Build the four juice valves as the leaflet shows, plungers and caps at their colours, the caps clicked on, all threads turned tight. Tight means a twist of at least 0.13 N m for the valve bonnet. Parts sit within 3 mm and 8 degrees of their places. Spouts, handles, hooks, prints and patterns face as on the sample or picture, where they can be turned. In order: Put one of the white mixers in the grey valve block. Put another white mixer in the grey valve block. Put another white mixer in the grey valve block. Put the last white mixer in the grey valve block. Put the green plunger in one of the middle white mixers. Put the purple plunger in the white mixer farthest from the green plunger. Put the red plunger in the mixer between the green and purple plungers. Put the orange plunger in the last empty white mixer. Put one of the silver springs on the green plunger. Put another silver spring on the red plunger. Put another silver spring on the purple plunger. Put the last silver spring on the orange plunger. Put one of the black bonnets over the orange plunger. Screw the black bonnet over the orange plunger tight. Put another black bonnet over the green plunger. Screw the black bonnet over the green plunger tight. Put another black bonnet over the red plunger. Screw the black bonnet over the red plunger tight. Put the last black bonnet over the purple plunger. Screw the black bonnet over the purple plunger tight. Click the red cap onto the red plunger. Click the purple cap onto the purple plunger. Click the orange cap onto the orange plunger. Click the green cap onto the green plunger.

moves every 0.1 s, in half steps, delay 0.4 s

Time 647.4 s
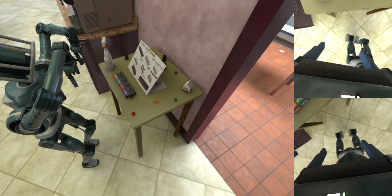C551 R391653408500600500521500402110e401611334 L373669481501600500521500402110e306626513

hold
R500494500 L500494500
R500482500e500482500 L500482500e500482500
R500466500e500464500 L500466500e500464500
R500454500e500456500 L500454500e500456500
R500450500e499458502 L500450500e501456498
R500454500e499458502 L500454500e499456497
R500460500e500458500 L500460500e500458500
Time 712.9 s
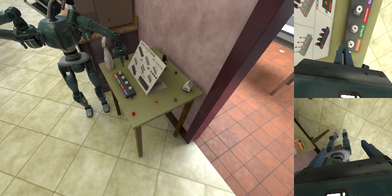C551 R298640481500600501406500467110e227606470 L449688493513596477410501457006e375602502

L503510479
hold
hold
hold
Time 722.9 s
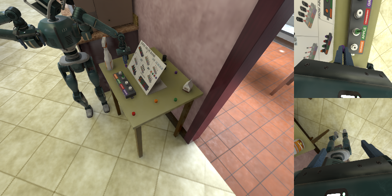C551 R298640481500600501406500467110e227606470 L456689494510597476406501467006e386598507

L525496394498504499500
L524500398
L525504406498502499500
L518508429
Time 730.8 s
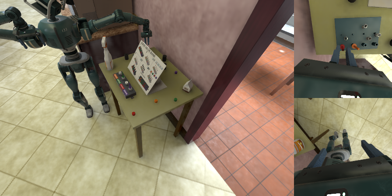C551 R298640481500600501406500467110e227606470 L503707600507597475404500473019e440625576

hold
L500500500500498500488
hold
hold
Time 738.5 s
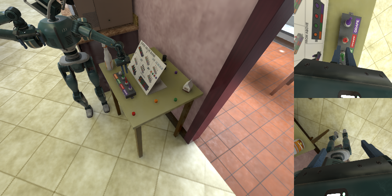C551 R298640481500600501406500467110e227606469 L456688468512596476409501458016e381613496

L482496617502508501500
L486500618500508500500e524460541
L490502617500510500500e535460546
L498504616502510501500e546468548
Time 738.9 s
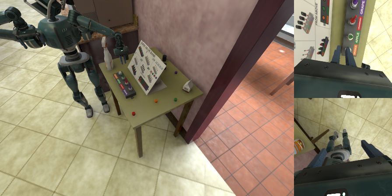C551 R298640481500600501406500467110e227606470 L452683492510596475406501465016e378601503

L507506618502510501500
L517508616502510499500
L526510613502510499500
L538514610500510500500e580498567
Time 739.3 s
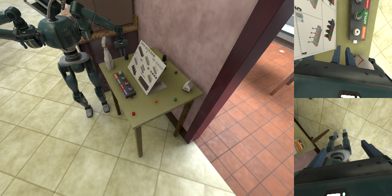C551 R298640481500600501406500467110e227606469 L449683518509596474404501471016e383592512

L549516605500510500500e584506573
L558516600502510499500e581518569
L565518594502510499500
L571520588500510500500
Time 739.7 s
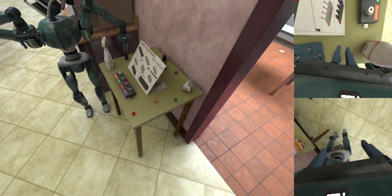C551 R298640481500600501406500467110e227606470 L455686547506596474402501480016e402588528

L577520585500508500503
L576522581501508498500
L573524578501508498500
L570526574499506498500
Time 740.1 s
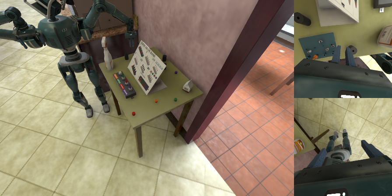C551 R298640481500600501406500467110e227606470 L467690566504596474401501487016e415591540

L564526568500506500500
L548526547500504500500
L531522529499502498500
L514512513
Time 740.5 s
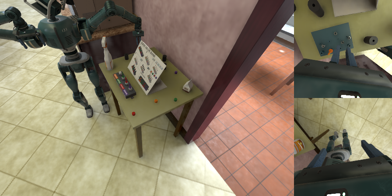C551 R298640481500600501406500467110e227606470 L483695584502597474400501493019e430603555

hold
hold
hold
hold
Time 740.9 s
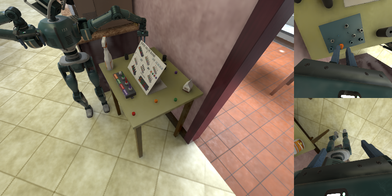C551 R299640481500600501406500467110e227606470 L492700594501596474400500496019e437615566

hold
L500500500
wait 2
L500514500
L500530500
L500538500
L502538499e506514513
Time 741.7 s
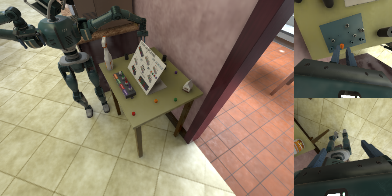C551 R298640481500600501406500467110e227606470 L492700594502596474400501496019e438615566

L500534500
L500528500
L500516500
L500506500
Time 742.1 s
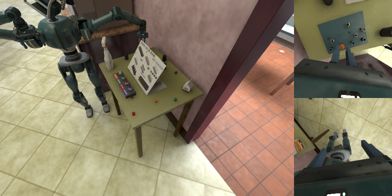C551 R298640481500600501406500467110e227606470 L492705594502596474400501496019e439617567

hold
L500500500500500500488
hold
hold
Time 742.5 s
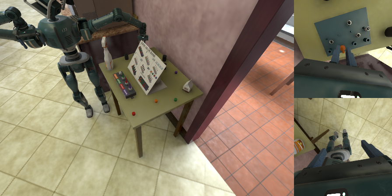C551 R298640481500600501406500467110e227606469 L492711593502596474400501496019e440620569

hold
L500500500500500500497
hold
hold
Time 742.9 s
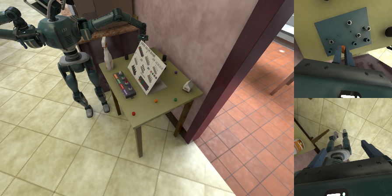C551 R298640481500600501406500467110e227606469 L492712593502596474400501496007e440620569

L500500500500500500507
hold
hold
hold
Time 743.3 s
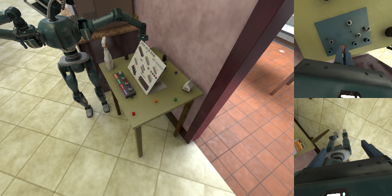C551 R298640481500600501406500467110e227606469 L492712593502596474400501496006e440620569

hold
L500480500
L498456499
L491432490
L480418479
L461422457
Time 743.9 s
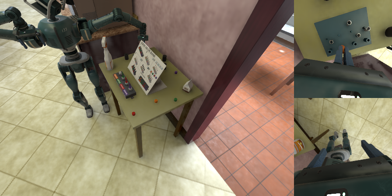C551 R298640481500600501406500467110e227606469 L492711594502596474400501496006e439619569

L446440436
L434460423e445434434
L428476416e441442435
L427488414e441452435
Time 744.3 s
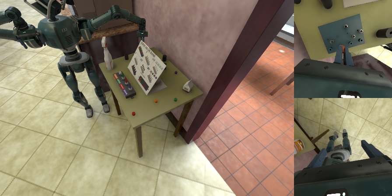C551 R299640481500600501406500467110e227606469 L489696590502596474400501496006e434608561

L427496412e439460436
L428500410e436468439
L431500407e434474439
L437498405e432480440
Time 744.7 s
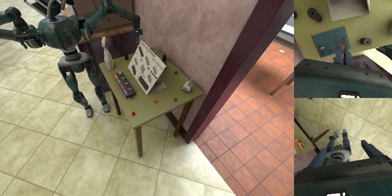C551 R298640481500600501406500467110e227606470 L474688573503596474400502496006e421595546

L442498402e430486440
L448498398e429492443
L455498394e429498444
L465498391e432506448
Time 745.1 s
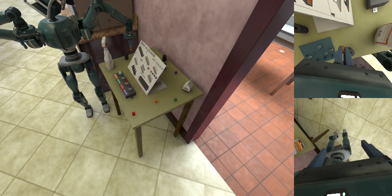C551 R298640481500600501406500467110e227606470 L459687552503596474400502496006e406588532

L470500390e437514451
L476500388e442518455
L479500390e450520460
L483504397e457524462
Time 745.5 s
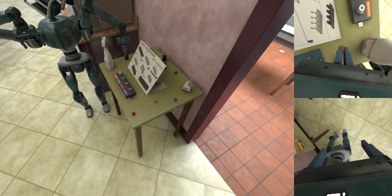C551 R298640481500600501406500467110e227606470 L448687529503596474400502496006e390588519

L485508407e466524468
L488514431e482520478
L493516458
L497510482
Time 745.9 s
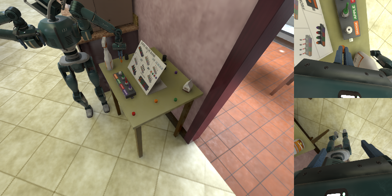C551 R298640481500600501406500467110e227606470 L443687508502596474400501496006e381592512

L501504496
hold
L500500500
hold
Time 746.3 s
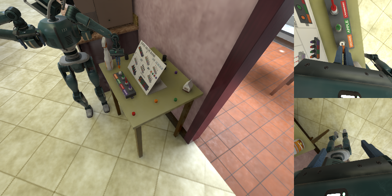C551 R298640481500600501406500467110e227606470 L440690492502596473400501496006e376597506

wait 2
L500510500
L502524499
L502532499
L500532500
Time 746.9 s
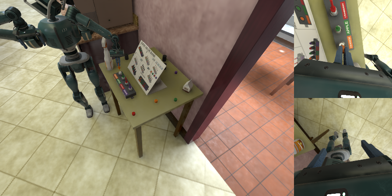C551 R298640481500600501406500467110e227606470 L440690491502596473400501496006e376597506

L500526500
L500518500
hold
L500502500502500499500
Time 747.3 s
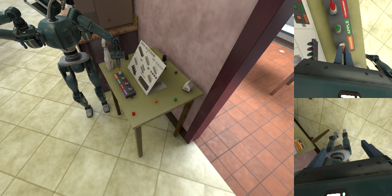C551 R298640481500600501406500467110e227606470 L440695491502596473400501496006e378599505

L500500500
hold
L500502500
L500508500
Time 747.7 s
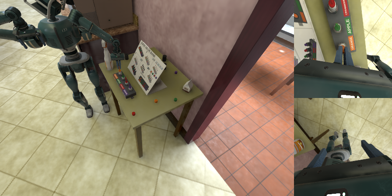C551 R298640481500600501406500467110e227606470 L440698491502596473400501496006e380600504

L500516500
L500518500
L500516500500500500510
hold
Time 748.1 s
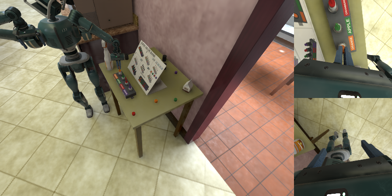C551 R298640481500600501406500467110e227606470 L440699491502596474400501496006e380601503

hold
L499500498
hold
hold
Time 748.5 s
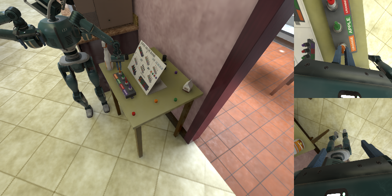C551 R298640481500600501406500467110e227606470 L440702491502596474400501496016e381602502

hold
L499480502
L500458508e488474518
L504440530e487462528
L507434556498500501500e490458534
L508448583e504460538
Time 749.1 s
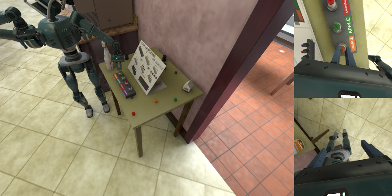C551 R298640481500600501406500467110e227606470 L440702491502596474400501496016e381603502

L509470601498500501503e524464541
L511492611e541468545
L512504613e554474548
L517512611500500500500
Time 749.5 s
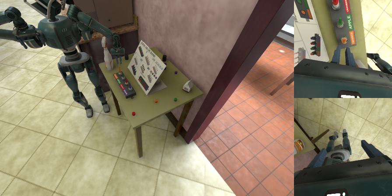C551 R298640481500600501406500467110e227606470 L441689500502596473400502496016e378595508

L523518610500500500504
L535524607498500501500
L548528601
L562530591e587524562
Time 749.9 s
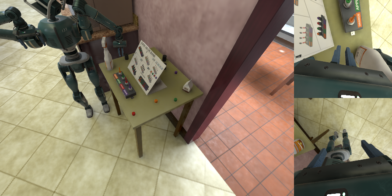C551 R298640481500600501406500467110e227606470 L444688524502596472400501496016e387588518

L573534580499500498503
L584538566
L592540558
L596540549
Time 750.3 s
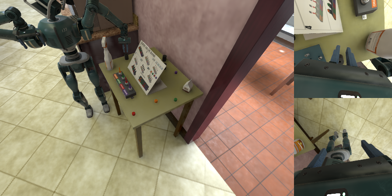C551 R298640481500600501406500467110e227606469 L453693548502595470400501496020e405589530

L594542543498498499500
L588542536
L579542533499500498503
L558538522499500498500
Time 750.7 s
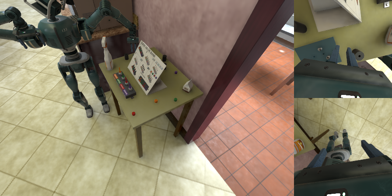C551 R298640481500600501406500467110e227606470 L471702562502595470400501497023e423599543

L536530511
L518516504
L506504498
hold
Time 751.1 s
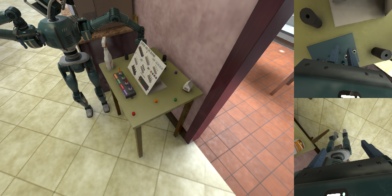C551 R299640481500600501406500467110e227606470 L489711571502595469400501497026e436614553

hold
hold
hold
hold
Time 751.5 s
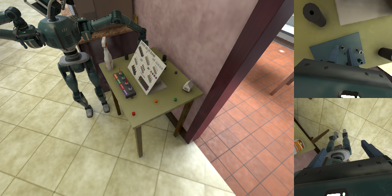C551 R298640481500600501406500467110e227606470 L493714571502595469400501497026e439619556

L500516500
L500534500
L500540500
L500536500
L500520500
hold
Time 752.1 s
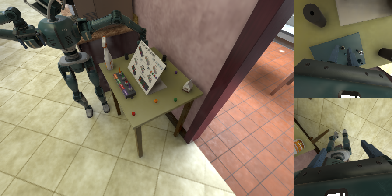C551 R298640481500600501406500467110e227606470 L493715571503595469400502496026e439620557

hold
L500500500500500500485
hold
hold
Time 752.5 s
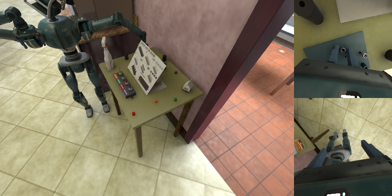C551 R299640481500600501406500467110e227606470 L493723571502595469400501496026e441624558

L500500500500500500496
hold
hold
L500478500
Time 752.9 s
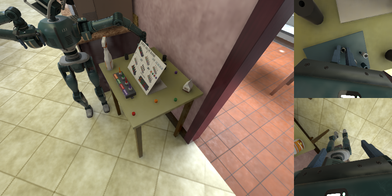C551 R298640481500600501406500467110e227606470 L493723571502595469400501497014e441624558

L497456497e489470490
L478434487e477446477
L453424479e463428462
L432428469e452422453
L415440461e443422449
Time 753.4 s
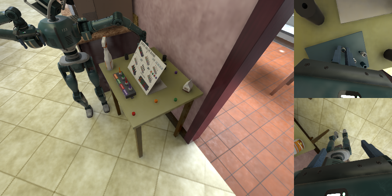C551 R299640481500600501406500467110e227606470 L493719571503595469400502496013e440623558

L405450455e435428451
L400458452e429434453
L401464446e425442452
L404466437e421448451
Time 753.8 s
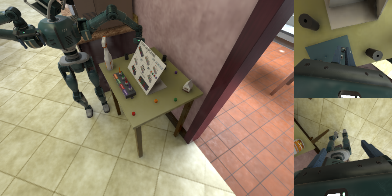C551 R298640481500600501406500467110e227606470 L479703565503595469400502496013e429604548

L415470423e415460446
L429472412e410470443
L446474399e414484440
L462478390e418496441
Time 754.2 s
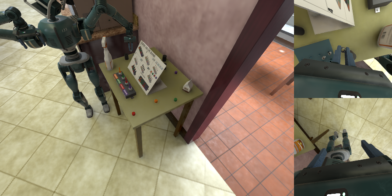C551 R298640481500600501406500467110e227606470 L460695555504595469400502496013e417593540

L480482385e429508444
L494486384e443516449
L506488382e456522454
L512492383e470526456
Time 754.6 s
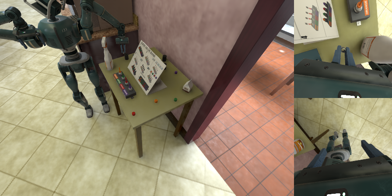C551 R298640481500600501406500467110e227606470 L446688534503595469400502496013e397586527

L514494384e479528460
L515494388e486532464
L515498394e491534467
L513502403e499534471
